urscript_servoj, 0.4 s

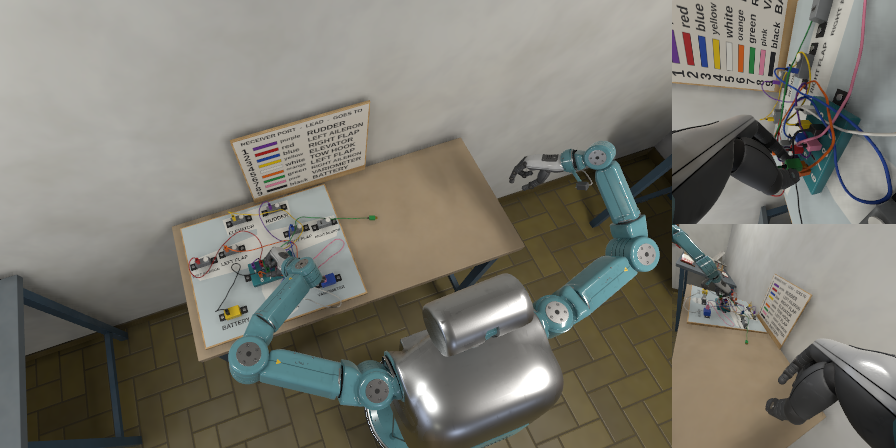R joints 100 81 -63 89 124 -81 -23, 474 -389 242, -4 31 -95, 75 64 18, 15, tips 15 26 124, 15 68 126, 7 44 74. L joints 124 64 -122 121 40 -83 51, 528 412 84, 2 62 -78, -100 0 -2, 4, tips 15 -34 124, 16 -60 125, 7 -45 62. Torso joints 230. Base. Camera 28 336 1356, 41 -13 -90, -33 -94 -2
servoj([1.7536, 1.4115, -1.0917, 1.5601, 2.1695, -1.4086, -0.3930]) # right
rq_move(216) # right
set_thumb([0.015, 0.026, 0.124]) # right
set_index([0.015, 0.068, 0.126]) # right
set_middle([0.007, 0.044, 0.074]) # right
servoj([2.1676, 1.1237, -2.1321, 2.1063, 0.7015, -1.4425, 0.8864]) # left
rq_move(245) # left
set_thumb([0.015, -0.034, 0.124]) # left
set_index([0.016, -0.060, 0.125]) # left
set_middle([0.007, -0.045, 0.062]) # left
set_torso([0.230])
set_base([0.000, 0.000, 0.0000])

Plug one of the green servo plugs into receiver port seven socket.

rq_move(215) # right
set_thumb([0.015, 0.025, 0.125]) # right
servoj([2.1333, 1.0985, -2.1282, 2.0577, 0.6878, -1.4120, 0.8924]) # left
rq_move(255) # left
set_thumb([0.016, -0.042, 0.121]) # left
set_index([0.017, -0.051, 0.122]) # left
set_base([0.000, 0.000, 0.0001])
